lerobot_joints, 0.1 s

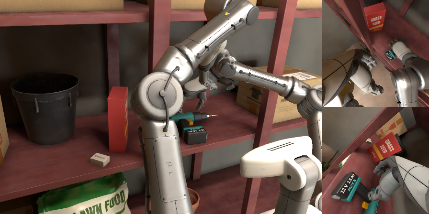R joints 116 64 -79 93 121 -63 -26, 665 -123 134, 30 -5 -95, 21 98 2, 62, tips 12 12 134, 25 90 135, 6 90 135, -11 90 131. L joints 145 34 -73 64 133 -107 156, 482 -116 334, 5 -71 -71, -25 -69 67, 69, tips 12 -8 134, 25 -93 136, 6 -93 135, -11 -94 131. Torso joints 851. Camera -264 486 612, 82 -42 -39, -44 -89 4
{"right_j1.pos": 116.1, "right_j2.pos": 63.9, "right_j3.pos": -78.5, "right_j4.pos": 92.7, "right_j5.pos": 121.3, "right_j6.pos": -62.9, "right_j7.pos": -26.3, "right_grip.pos": 60, "right_thumb_x.pos": 12.3, "right_thumb_y.pos": 11.9, "right_thumb_z.pos": 133.7, "right_index_x.pos": 24.5, "right_index_y.pos": 89.7, "right_index_z.pos": 135.4, "right_middle_x.pos": 6.5, "right_middle_y.pos": 90.1, "right_middle_z.pos": 135.0, "right_ring_x.pos": -11.2, "right_ring_y.pos": 90.0, "right_ring_z.pos": 130.9, "left_j1.pos": 145.3, "left_j2.pos": 33.9, "left_j3.pos": -73.2, "left_j4.pos": 63.8, "left_j5.pos": 133.0, "left_j6.pos": -106.7, "left_j7.pos": 156.1, "left_grip.pos": 66, "left_thumb_x.pos": 11.6, "left_thumb_y.pos": -8.2, "left_thumb_z.pos": 134.3, "left_index_x.pos": 24.7, "left_index_y.pos": -93.3, "left_index_z.pos": 135.6, "left_middle_x.pos": 6.3, "left_middle_y.pos": -93.2, "left_middle_z.pos": 135.2, "left_ring_x.pos": -11.4, "left_ring_y.pos": -93.8, "left_ring_z.pos": 131.4, "t1.pos": 851.0}

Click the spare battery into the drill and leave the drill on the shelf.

{"right_j1.pos": 116.4, "right_j2.pos": 63.7, "right_j3.pos": -78.2, "right_j4.pos": 92.0, "right_j5.pos": 121.5, "right_j6.pos": -63.6, "right_j7.pos": -26.3, "right_grip.pos": 60, "right_thumb_x.pos": 11.8, "right_thumb_y.pos": 11.7, "right_thumb_z.pos": 133.4, "right_index_x.pos": 24.6, "right_index_y.pos": 89.5, "right_index_z.pos": 135.4, "right_middle_x.pos": 6.5, "right_middle_y.pos": 90.1, "right_middle_z.pos": 135.0, "right_ring_x.pos": -11.1, "right_ring_y.pos": 90.1, "right_ring_z.pos": 130.9, "left_j1.pos": 145.2, "left_j2.pos": 33.8, "left_j3.pos": -73.2, "left_j4.pos": 63.7, "left_j5.pos": 133.0, "left_j6.pos": -106.7, "left_j7.pos": 156.0, "left_grip.pos": 67, "left_thumb_x.pos": 11.5, "left_thumb_y.pos": -8.3, "left_thumb_z.pos": 134.3, "left_index_x.pos": 24.7, "left_index_y.pos": -93.3, "left_index_z.pos": 135.6, "left_middle_x.pos": 6.3, "left_middle_y.pos": -93.6, "left_middle_z.pos": 135.3, "left_ring_x.pos": -11.5, "left_ring_y.pos": -93.6, "left_ring_z.pos": 131.3, "t1.pos": 850.9}
